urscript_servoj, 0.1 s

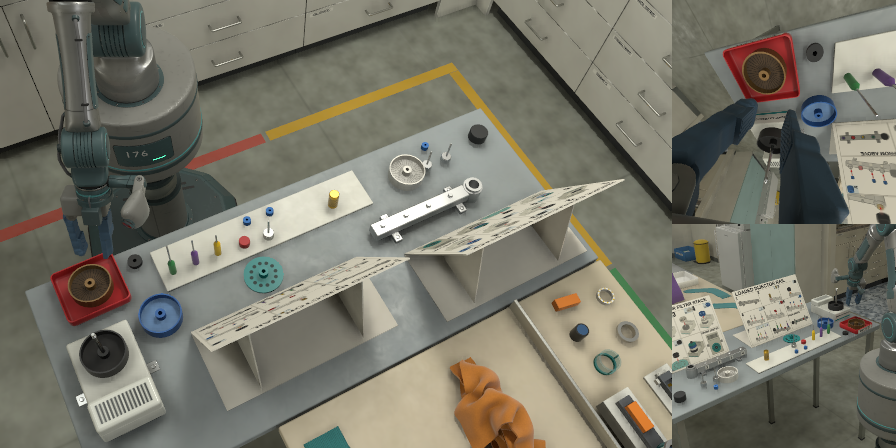R joints 11 15 122 -4 22 8, 538 -109 165, 34 -10 -94, 27 96 0, 34. Torso joints 199. Base. Camera 1268 51 1444, -46 22 -86, 28 96 9
servoj([0.1989, 0.2672, 2.1249, -0.0740, 0.3884, 0.1363])
rq_move(158)
set_torso([0.199])
set_base([0.000, 0.000, 0.0000])

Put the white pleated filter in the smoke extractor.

servoj([0.1196, 0.1976, 2.1541, -0.0086, 0.4279, 0.0110])
set_base([0.000, 0.000, -0.0001])
